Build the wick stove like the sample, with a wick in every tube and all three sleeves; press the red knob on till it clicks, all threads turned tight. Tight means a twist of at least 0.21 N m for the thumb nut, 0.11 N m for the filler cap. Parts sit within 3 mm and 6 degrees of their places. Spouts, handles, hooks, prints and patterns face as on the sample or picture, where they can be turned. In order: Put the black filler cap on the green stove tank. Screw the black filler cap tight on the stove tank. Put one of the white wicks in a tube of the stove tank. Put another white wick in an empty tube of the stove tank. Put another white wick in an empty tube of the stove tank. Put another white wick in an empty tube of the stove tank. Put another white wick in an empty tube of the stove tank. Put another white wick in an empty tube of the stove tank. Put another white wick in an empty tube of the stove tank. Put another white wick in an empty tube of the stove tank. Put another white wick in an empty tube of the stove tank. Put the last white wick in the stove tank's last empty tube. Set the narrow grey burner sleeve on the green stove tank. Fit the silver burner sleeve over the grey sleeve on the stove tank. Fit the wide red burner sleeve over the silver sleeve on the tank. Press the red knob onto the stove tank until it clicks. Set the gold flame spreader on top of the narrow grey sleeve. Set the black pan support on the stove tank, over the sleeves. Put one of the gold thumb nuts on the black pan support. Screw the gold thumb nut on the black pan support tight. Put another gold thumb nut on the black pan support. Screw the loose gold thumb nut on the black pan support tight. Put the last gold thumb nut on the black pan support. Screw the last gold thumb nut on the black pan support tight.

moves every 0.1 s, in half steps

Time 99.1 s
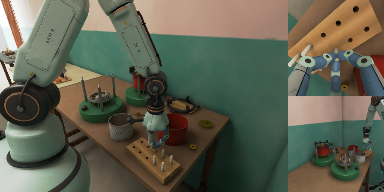C526 R511608370501600500543500590003t500492646i509505647m492504646e466471372

R498446502500498500500
R492432512500496500500
R486428528500494500500
R475442558500494500500
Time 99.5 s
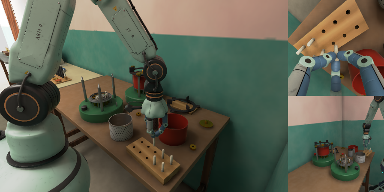C526 R510594373501600500541500591003t500492646i509505647m492504646e454465371

R461460583500494502500
R454470595500492502500
R454472597500492500500
R454472597502494500500
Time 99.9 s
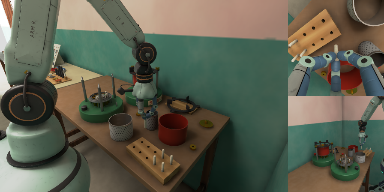C526 R501586392501600499536500593003t500492646i509505647m492504646e442461373

R452472597502494502500
R448472595502492502500
R442472591502492502500
R435470587502494502500
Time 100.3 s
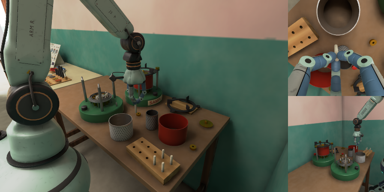C526 R489580412501600500531500595003t500492646i509505647m492504646e436460373

R431472583502494502500
R427472579502492502500
R423470575502492502500
R417472569502492502500
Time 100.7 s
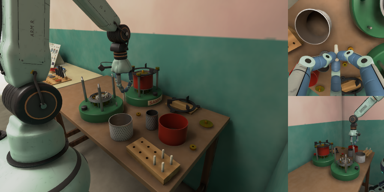C526 R474573430501600500526500596003t500492646i509505647m492504646e432459373

R413472563500492502500
R409472558500494502500
R407472554502494502500
R403472552502492502500
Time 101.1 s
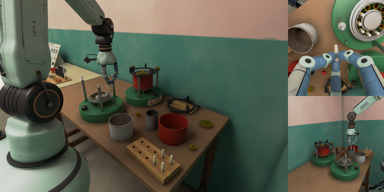C526 R454567442501600500521500598003t500492646i509505647m492504646e429459372

R403476550500492502500
R407494550500492502500
R413516547502492502500
R433552537502490502500
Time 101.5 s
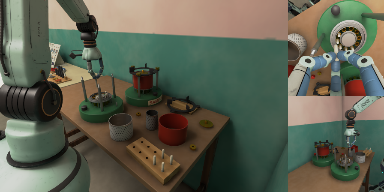C526 R434565453501600500516500599003t500492646i509505647m492504646e428460377

R456580523500490502500m519491487
R480580510500494502500
R494562502500496502500
R500534500
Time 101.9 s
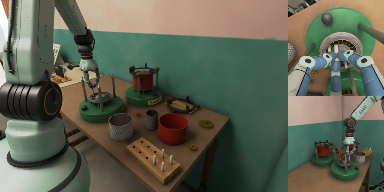C526 R428581456500600500510500599003t500492646i509505647m492504646e428464388

hold
hold
hold
R500508500
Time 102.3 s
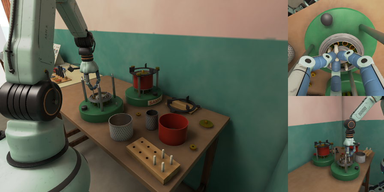C526 R428582456500600500510500599003t500492646i509505647m492504646e428464388

R500518500
R500526502
R500530500
R500534500
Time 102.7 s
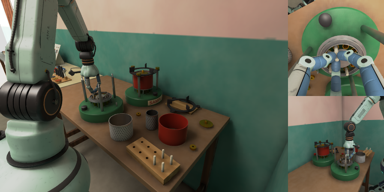C526 R428587456500600500510500599003t500492646i509505647m492504646e428465392

R502540498
R502542498
R500538498
R500524498
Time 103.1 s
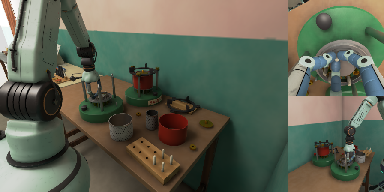C526 R428595456500600500510500599003t500492646i509505647m492504646e429468397

hold
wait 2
Rt500507496i490495494m510495494
R500504500500498500500t500501500i499500500m501500500
R500502500t500498500i502501500m498501500
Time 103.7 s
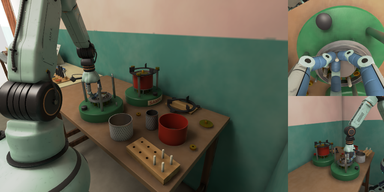C526 R428595455500600500510500600004t500492646i510506646m492505646e429468397

R500498500500500500500t500496500i503502500m497502500
R500476500500502500500t500490500i508504500m492505500
R500448500500504500500t500489500i508504500m492505500
R500420500500504500500t500493500i505502500m494503500
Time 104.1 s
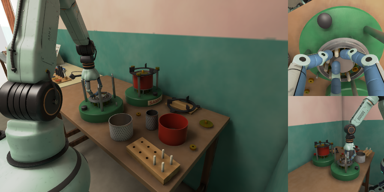C526 R428592455500600501510499599016t500484646i515509647m486508646e429466393

R500402498500504500500i501501500m498501500
R504394496500506500500
R508398490500508500500
R522416474498508500500
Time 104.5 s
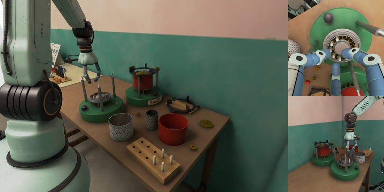C526 R429568454500600501515499599024t500480646i518510647m483510646e428461379

R539436453498508500500
R553470435498508500500
R561502425498508500500
R563522423500506498500
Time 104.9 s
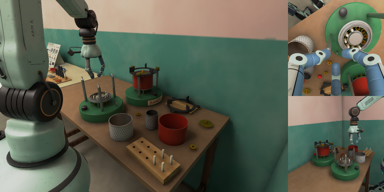C526 R438560443500600501520499598024t500480646i518510647m483510646e427458365

R563530421500506498500
R565532419498506498500
R563532421498506500500
R563532423498506500500
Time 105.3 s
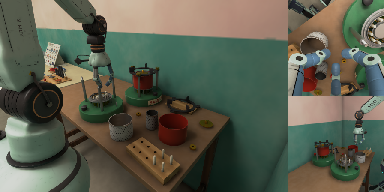C526 R453567424500600501525499597024t500480646i518510647m483510646e423457357

R565532421498506498500
R565532421498506498500
R565534421498506498500
R565534421498506498500
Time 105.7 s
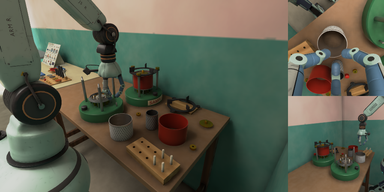C526 R466573409499600501529500596024t500480646i518510647m483510646e420457359

R563532423500506498500
R565532421500506498500
R565532421498506498500
R565532421496506498500
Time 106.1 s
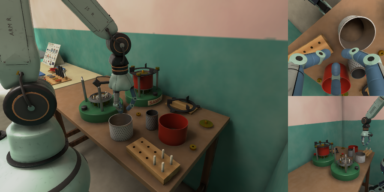C526 R481580390500600501534499594024t500480646i517510647m483510646e424457365

R565534423498506498500
R565534421498506498500
R565532421
R565532423498504498500
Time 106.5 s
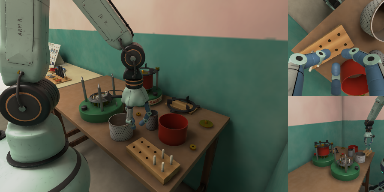C526 R495587373500600501538499593024t500480646i517510647m483510646e437459369

R565534423498506498500
R563540425498508498500
R555548433498506500500
R535552457498504500500
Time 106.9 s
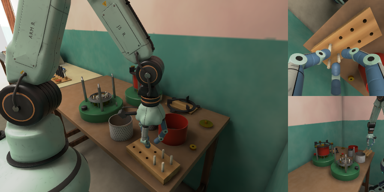C526 R506594359500600501542499591024t500480646i517510647m483510646e455464366

R516548482498504498500
R504530496
hold
hold
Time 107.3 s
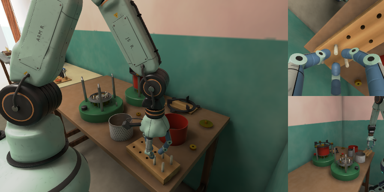C526 R509602355500600500543500590024t500480646i517510647m483510646e462467365

hold
R502508500t500505500i496497500m504498500
R502518500
R500526500i495497500m504498500
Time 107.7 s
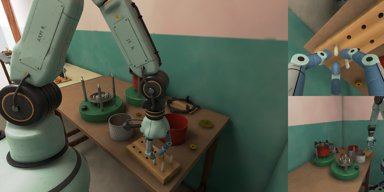C526 R510604355501600500543500590018t500483646i515508647m485509647e464468365

R500528498t500505500i495497500m504498500
R500518500i495498500m504498500
Rt500504500i495497500m504497500
Rt500505500i495497500m504497500
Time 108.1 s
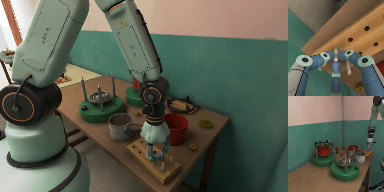C526 R510608355501600500543500590008t500488646i510506647m489506647e467470365

Ri495497500m505497500
Rt500503498i495497497m505497497
Rt500508495i488493491m512493492
R500502500t500514491i481489485m518490486
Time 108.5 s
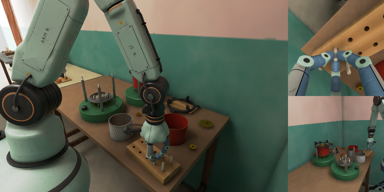C526 R510608355501600500543500590005t500489647i508504647m491505647e467470365

R500498500m519490487
R500474500t500514492i482490488m518490488
R500448500
R496426506
